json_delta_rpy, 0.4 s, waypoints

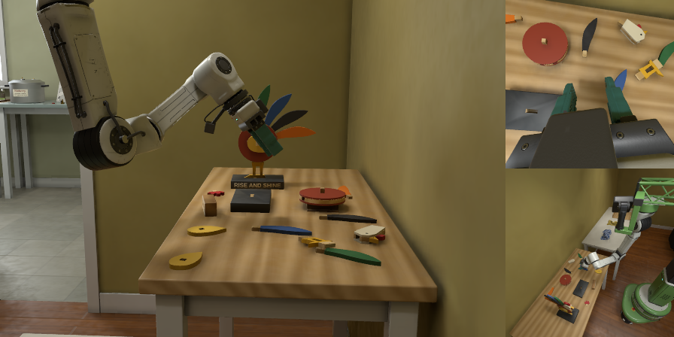R 737 228 973, 61 0 -79, 24 -95 18, 45. Base. Camera 767 -1060 1175, -6 98 -19, 100 6 0

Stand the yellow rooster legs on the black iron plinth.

{"arm": {"position": {"x": 17.9, "y": -33.0, "z": 26.4}, "rotation": {"roll": -16.3, "pitch": 5.3, "yaw": 13.0}}, "base": {"forward": 0.2, "left": 0.0, "turn_left": 0.0}}
